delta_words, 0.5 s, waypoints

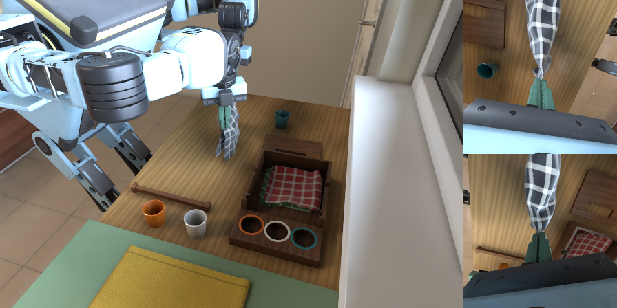R -21 463 720, 2 100 1, 98 -2 21, 2. L 1 451 931, 0 100 -7, -95 2 31, 2. Base. Camera 605, 0 62 78, 100 0 0

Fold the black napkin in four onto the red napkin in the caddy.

R left 86 up 60 near 29 cw 28 tipleft 3 close 2 L left 41 up 48 near 19 tipaway 3 tipleft 2 close 1
